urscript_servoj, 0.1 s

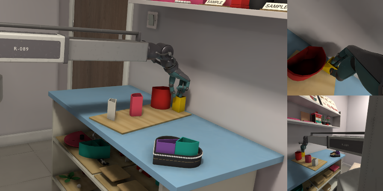R joints -36 88 309 1 -51 -1, 770 543 89, 0 1 -100, 81 59 0, 13, tips 15 34 122, 23 61 122, 7 61 123, -8 32 78, -18 32 71. Torso joints 615. Base. Camera 691 -989 490, -4 96 -27, 99 7 8
servoj([-0.6241, 1.5382, 0.309, 0.0189, -0.8893, -0.0141])
rq_move(221)
set_thumb([0.015, 0.034, 0.122])
set_index([0.023, 0.061, 0.122])
set_middle([0.007, 0.061, 0.123])
set_ring([-0.008, 0.032, 0.078])
set_little([-0.018, 0.032, 0.071])
set_torso([0.615])
set_base([0.000, 0.000, 0.0000])

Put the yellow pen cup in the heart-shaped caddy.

servoj([-0.6245, 1.5223, 0.311, 0.0185, -0.8730, -0.0134])
set_middle([0.007, 0.062, 0.123])
set_ring([-0.008, 0.031, 0.078])
set_little([-0.017, 0.033, 0.071])
